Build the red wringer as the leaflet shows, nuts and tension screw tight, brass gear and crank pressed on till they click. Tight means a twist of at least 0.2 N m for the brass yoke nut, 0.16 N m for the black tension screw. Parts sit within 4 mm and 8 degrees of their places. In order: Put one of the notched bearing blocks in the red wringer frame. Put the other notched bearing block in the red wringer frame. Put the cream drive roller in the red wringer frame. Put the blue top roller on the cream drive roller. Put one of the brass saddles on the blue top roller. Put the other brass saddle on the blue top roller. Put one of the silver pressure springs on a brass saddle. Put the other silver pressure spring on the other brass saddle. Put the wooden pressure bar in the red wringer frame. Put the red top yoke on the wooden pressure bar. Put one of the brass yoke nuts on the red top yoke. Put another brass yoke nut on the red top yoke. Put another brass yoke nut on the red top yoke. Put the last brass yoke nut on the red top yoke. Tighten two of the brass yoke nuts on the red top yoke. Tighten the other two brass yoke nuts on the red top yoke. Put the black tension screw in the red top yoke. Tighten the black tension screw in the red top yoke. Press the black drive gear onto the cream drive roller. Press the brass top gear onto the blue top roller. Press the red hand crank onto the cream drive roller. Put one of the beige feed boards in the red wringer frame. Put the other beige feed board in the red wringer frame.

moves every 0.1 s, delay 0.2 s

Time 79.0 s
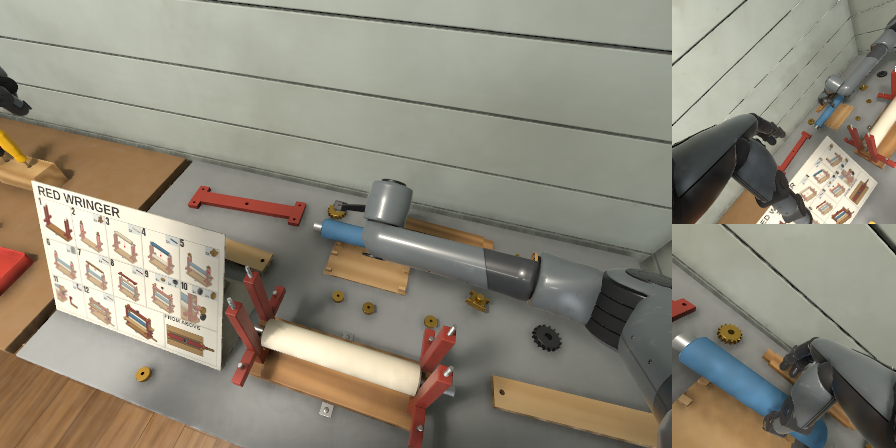C551 R526650371500600499530501596065t517506624i527587625m506587624r484588621e589591290 L413540310500600500443500418096t517513622i529394623m506393625r482393621e374562242 E500550

R499517501
R500517500500499500500
R500516500
R500513500
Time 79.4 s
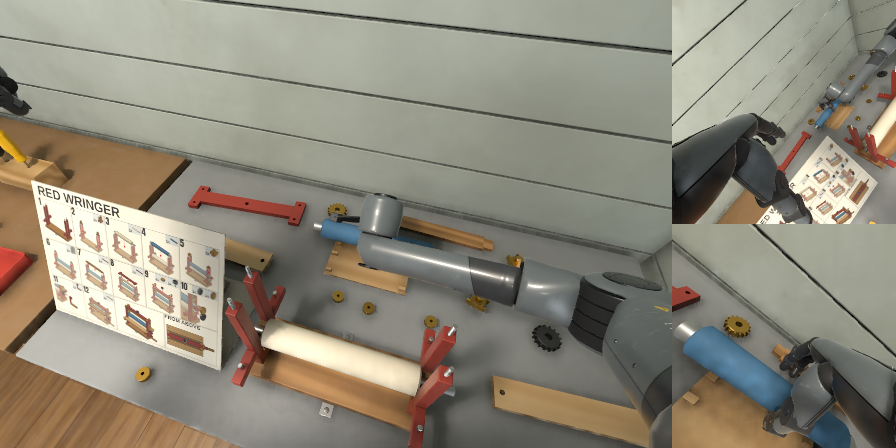C551 R525658372500600499530501595065t517506624i527587625m506587624r484588621e586592291 L413540310500600500443500418096t517513622i529394623m506393625r482393621e374562242 E500550

R500508499
hold
hold
Rt500503500i500497500m500497500r500497500
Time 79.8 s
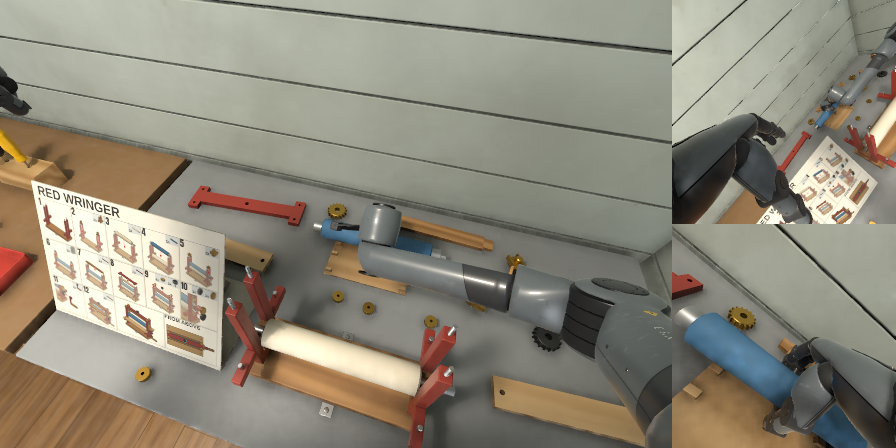C551 R525664372500600499529501596065t517506624i527587625m506587624r484588621e585594290 L413540310500600500443500418096t517513622i529394623m506393625r482393621e374562242 E500550

Rt500508500i499491500m500492500r501492500
Rt500512500i499487500m500488500r501488500
Rt500511500i499488500m500488500r501488500
Rt500510500i499493500m500490500r501490500
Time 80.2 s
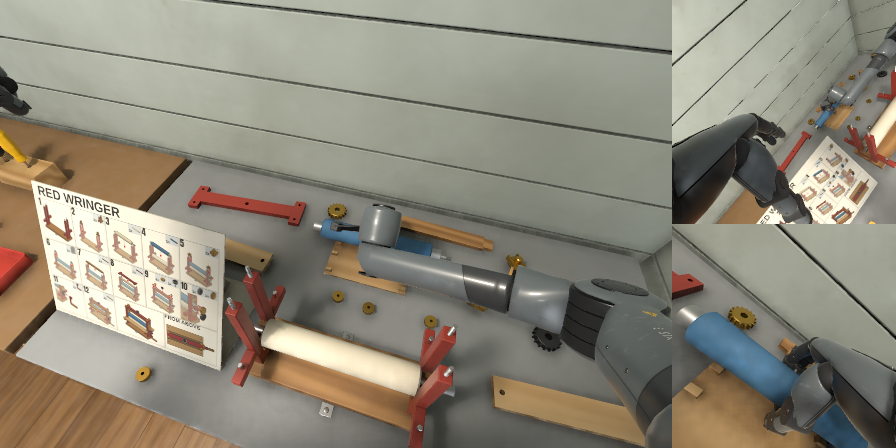C551 R525664372500600499529501596051t517512624i527580625m506580625r484581621e585594290 L413540310500600500443500418096t517513622i529394623m506393625r482393621e374562242 E500550

Rt500501500i500499500m500500499r500499500
Rt501516497i499492499m500498499r500497499
Rt503532491i499483496m500493497r500495499
Rt504538487i498478494m500489497
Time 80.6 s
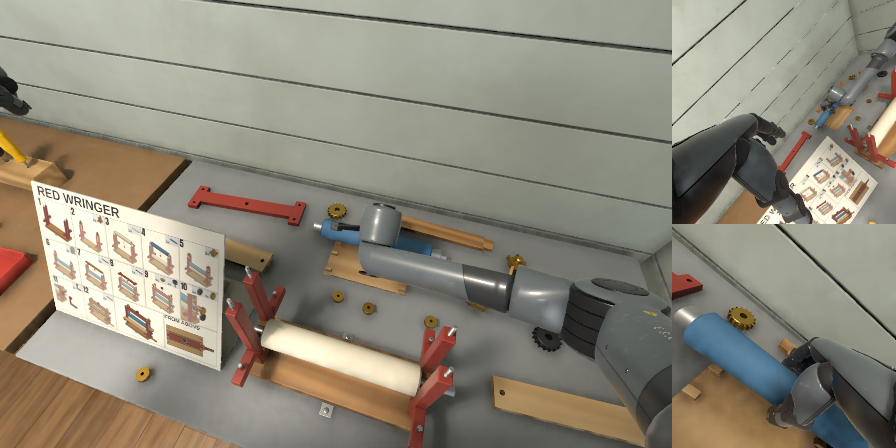C551 R525664372500600499529501596043t517517624i526576625m506577624r485577621e585594290 L413540310500600500443500418096t517513622i529394623m506393625r482393621e374562242 E500550

Rt503535488r500493499
R500498500t504538487i498474493m500485497
R500493500t504537487m500485496
R500488500
R499482501t504536488i498476494m500486496
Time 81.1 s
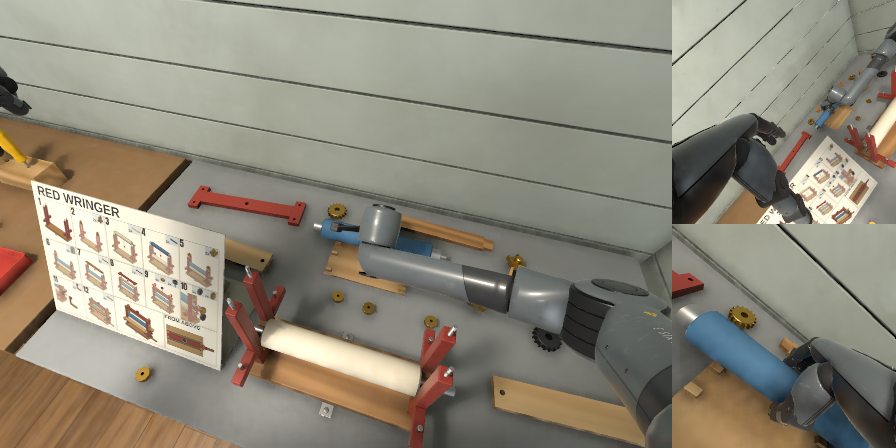C551 R525664372500600499529501596039t517520623i526575625m506576624r485578621e585594290 L413540310500600500443500418096t517513622i529394623m506393625r482393621e374562242 E500550

R500477501t503533489i498478494m500487496
R500470500t503531491i498479495m500488497
R500467500t503529491i498480495m500489497r500494499e507489505
R499468500t502528492i499481495r500495499e506488505
